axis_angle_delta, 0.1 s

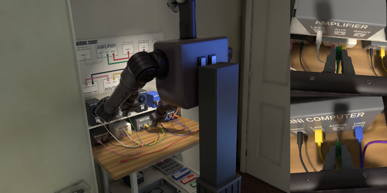R 610 -185 892, 57 0 -82, 0 -100 -1, 10. L 612 40 1030, 56 0 -83, 0 -100 1, 11. Base. Camera -714 736 1565, 81 -52 -27, -56 -82 -7

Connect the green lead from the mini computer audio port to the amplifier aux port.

right position: 0.2 -0.1 0.0; rotation: -1.00 0.09 -0.04 0.2; gripper: 0.0
left position: 0.2 0.0 0.1; rotation: 0.72 0.09 -0.69 0.4; gripper: 0.0
base: 0.0 0.0 0.0
